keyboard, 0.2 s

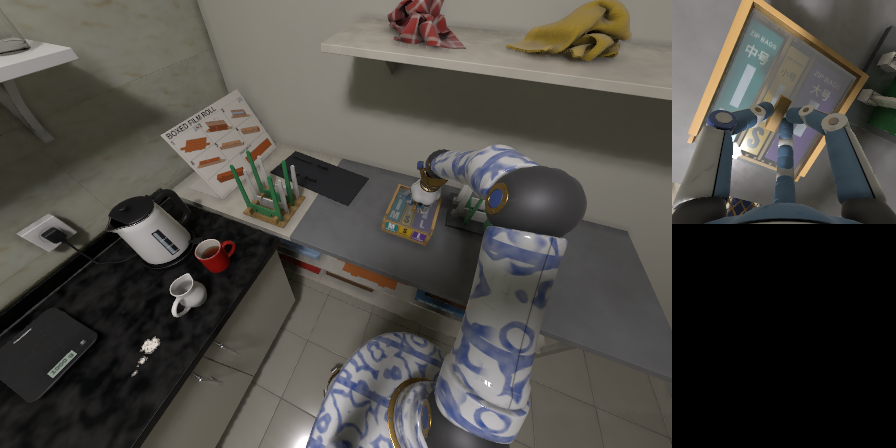R 292 604 569, 9 94 33, 90 6 -42, 12, tips 0 -22 147, 9 6 144, -6 6 146. Base. Camera 1525, 0 78 62, 100 0 0

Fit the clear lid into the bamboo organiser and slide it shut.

> r12 z4 thumb 0 -2 0 index 2 1 0 middle -2 0 -1
